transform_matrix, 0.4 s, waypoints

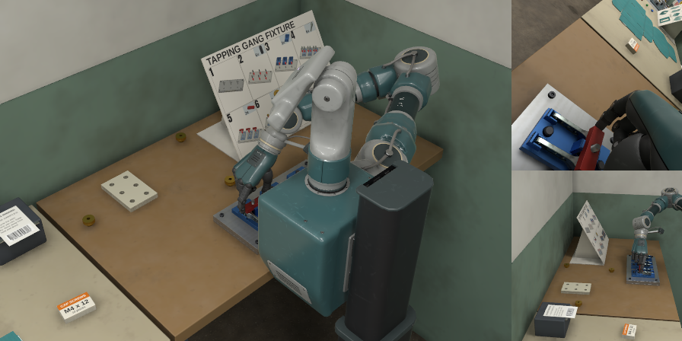R 357 -102 64, 4 4 -100, -1 100 4, 36, tips 15 13 124, 15 82 125, 6 45 63, -10 43 56, -22 41 51. Base. Camera -565 743 1159, 57 -53 -62, -68 -73 0
matrix: -0.999 -0.011 0.039 0.357 -0.010 0.999 0.041 -0.102 -0.039 0.041 -0.998 0.064; gripper: 0.036; thumb: 0.015 0.013 0.124; index: 0.015 0.082 0.125; middle: 0.006 0.045 0.063; ring: -0.010 0.043 0.056; little: -0.022 0.041 0.051
base: 0.000 0.000 0.000

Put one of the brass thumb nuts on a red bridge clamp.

matrix: -0.999 -0.011 0.039 0.357 -0.009 0.999 0.043 -0.102 -0.040 0.042 -0.998 0.092; gripper: 0.047; thumb: 0.015 0.005 0.124; index: 0.015 0.088 0.125; middle: 0.006 0.043 0.072; ring: -0.010 0.041 0.063; little: -0.021 0.040 0.056
